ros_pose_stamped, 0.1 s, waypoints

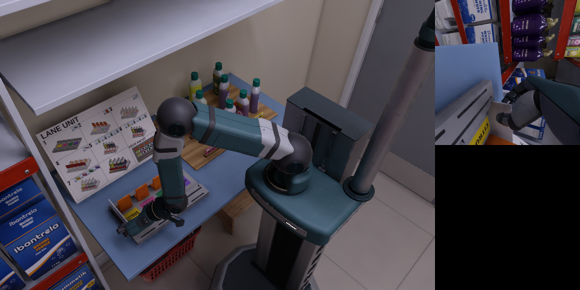R 438 -342 914, 4 -70 -71, 100 6 0, 19, tips 16 29 125, 21 63 125, 4 64 125. Base. Camera 678 348 2022, -48 -50 -72, -73 69 1
pose: {position: {x: 0.4376, y: -0.3417, z: 0.9142}, orientation: {x: 0.636, y: 0.673, z: -0.261, w: 0.273}}
gripper: {position: 0.0190}
thumb: {thumb_x: 0.0156, thumb_y: 0.0295, thumb_z: 0.1246}
index: {index_x: 0.0212, index_y: 0.0634, index_z: 0.1251}
middle: {middle_x: 0.0041, middle_y: 0.0636, middle_z: 0.1255}
base: {forward: 0.0000, left: 0.0000, turn_left: 0.000}

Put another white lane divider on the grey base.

pose: {position: {x: 0.4330, y: -0.3466, z: 0.9422}, orientation: {x: 0.636, y: 0.673, z: -0.262, w: 0.273}}
gripper: {position: 0.0199}
thumb: {thumb_x: 0.0155, thumb_y: 0.0298, thumb_z: 0.1248}
index: {index_x: 0.0212, index_y: 0.0632, index_z: 0.1251}
middle: {middle_x: 0.0043, middle_y: 0.0633, middle_z: 0.1256}
base: {forward: 0.0005, left: 0.0000, turn_left: 0.000}
